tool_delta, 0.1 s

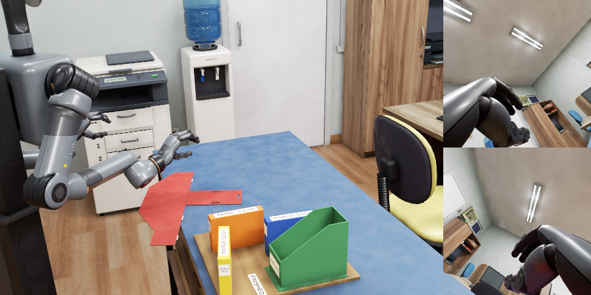R -145 618 1607, 72 34 61, 26 -94 22, 33, tips 17 22 124, 26 71 125, 6 72 124, -15 72 121. L -490 610 1842, 73 34 60, -26 94 -22, 33, tips 17 -22 124, 26 -71 125, 6 -72 124, -15 -72 121. Base. Camera 765, -2 36 93, 100 6 0

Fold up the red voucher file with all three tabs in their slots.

R498500500500500500501t500500500i500501500m500500501r500500500 L501500500500500500501t500500500i500500499m500500500r499499500 B501500455
